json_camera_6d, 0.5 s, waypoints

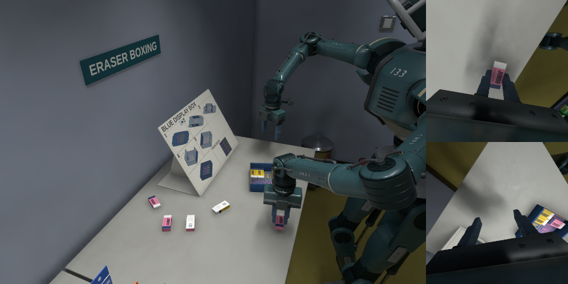R 251 -37 1287, 3 87 50, 54 40 -74, 71. L 215 248 947, 3 87 50, 97 9 -21, 25. Base. Camera 728, -3 -87 -50
{"right": {"position": [0.251, -0.037, 1.287], "rotation": [0.838, -0.292, 0.461, 0.544, 0.404, -0.735], "gripper": 0.071}, "left": {"position": [0.215, 0.248, 0.947], "rotation": [0.226, -0.489, 0.842, 0.974, 0.088, -0.211], "gripper": 0.025}, "base": [0.000, 0.000, 0.000]}

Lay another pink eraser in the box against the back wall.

{"right": {"position": [0.251, -0.038, 1.287], "rotation": [0.838, -0.291, 0.461, 0.544, 0.403, -0.735], "gripper": 0.071}, "left": {"position": [0.204, 0.193, 0.962], "rotation": [0.733, -0.355, 0.581, 0.680, 0.343, -0.648], "gripper": 0.022}, "base": [0.000, 0.000, 0.000]}
